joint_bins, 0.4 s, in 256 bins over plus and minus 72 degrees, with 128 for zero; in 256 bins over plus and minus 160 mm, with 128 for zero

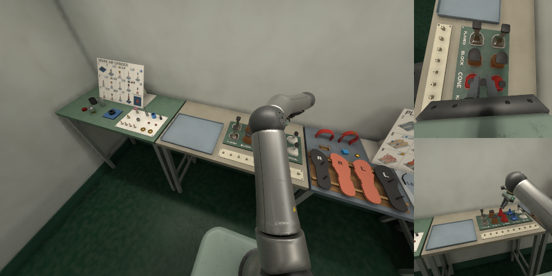R joints -25 61 -57 73 76 86 -138, 683 58 126, 4 47 -88, 98 15 13, 14. Torso joints 540. Base. Camera 7 176 707, 63 22 -75, 33 -94 0

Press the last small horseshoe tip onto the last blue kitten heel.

164 147 141 82 138 145 152 1 128 128 128 128
